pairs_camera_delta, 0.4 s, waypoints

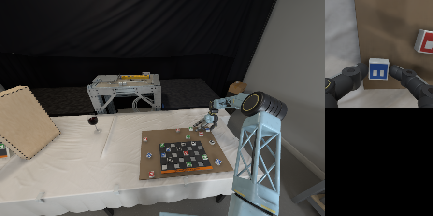R 434 197 1115, 0 82 58, -100 1 -1, 34, tips 0 -30 176, 30 121 160, 0 27 178, -30 121 160. Base. Head 5 35. Camera 1583, 0 -82 -58

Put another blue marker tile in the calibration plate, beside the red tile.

position x=+0 y=+0 z=+0 rotation rx=+0.1 ry=+0.1 rz=+0.2 grip=-20 thumb thumb_x=+0 thumb_y=+16 thumb_z=-5 index index_x=+0 index_y=-4 index_z=+3 middle middle_x=+0 middle_y=-24 middle_z=-9 ring ring_x=+0 ring_y=-4 ring_z=+4 | base forward=+0 left=+0 turn_left=+0.0
